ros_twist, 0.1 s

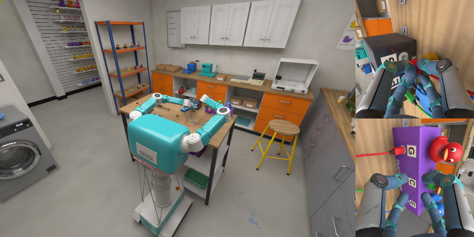R 692 -111 136, 78 1 -63, 45 -70 55, 33, tips 0 -23 123, 23 0 123, 0 23 123, -24 0 123. L 711 87 47, 80 1 -59, -42 -70 -58, 4, tips 0 14 122, 6 0 117, 0 -3 116, -16 0 123. Base. Camera -604 -599 806, 70 48 -52, 56 -83 -1

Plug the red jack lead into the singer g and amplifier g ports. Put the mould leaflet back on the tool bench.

right_twist: {linear: {x: 0.000, y: 0.000, z: 0.000}, angular: {x: 0.00, y: 0.00, z: 0.00}}
right_gripper: {position: 0.034}
right_thumb: {thumb_x: 0.000, thumb_y: 0.000, thumb_z: 0.000}
right_index: {index_x: 0.000, index_y: 0.000, index_z: 0.000}
right_middle: {middle_x: 0.000, middle_y: 0.000, middle_z: 0.000}
right_ring: {ring_x: 0.000, ring_y: 0.000, ring_z: 0.000}
left_twist: {linear: {x: 0.015, y: 0.002, z: 0.000}, angular: {x: 0.00, y: 0.00, z: 0.00}}
left_gripper: {position: 0.000}
left_thumb: {thumb_x: 0.000, thumb_y: 0.000, thumb_z: 0.000}
left_index: {index_x: 0.000, index_y: 0.000, index_z: 0.000}
left_middle: {middle_x: 0.000, middle_y: 0.000, middle_z: 0.000}
left_ring: {ring_x: 0.000, ring_y: 0.000, ring_z: 0.000}
cmd_vel: {linear: {x: 0.000, y: 0.000}, angular: {z: 0.00}}
